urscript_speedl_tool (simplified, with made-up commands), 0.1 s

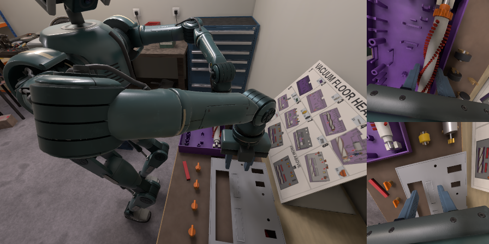R 140 415 273, 0 100 0, 99 0 -14, 42. L 121 447 505, 0 100 0, 99 0 -15, 35. Base. Camera 507, -3 66 75, 100 4 0

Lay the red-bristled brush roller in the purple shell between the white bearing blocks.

right: speedl(in_tool([0.000, 0.000, 0.000, 0.00, 0.00, 0.00]), a=5)
right: rq_move(157)
left: speedl(in_tool([0.000, 0.000, 0.021, 0.00, 0.00, 0.00]), a=5)
left: rq_move(183)
set_base([0.000, 0.000, 0.00])
